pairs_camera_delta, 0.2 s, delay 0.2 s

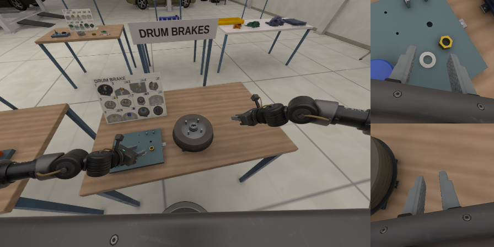R 278 -36 682, -37 -1 93, 85 -41 33, 22. L -239 136 640, 33 -3 94, 88 37 -30, 48. Base. Head -1 51. Camera 644, 0 -63 -78

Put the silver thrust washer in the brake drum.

R: position x=+0 y=+0 z=+0 | L: position x=+4 y=+5 z=+18 rotation rx=+0.0 ry=+0.1 rz=+0.1 | base forward=+0 left=+0 turn_left=+0.0
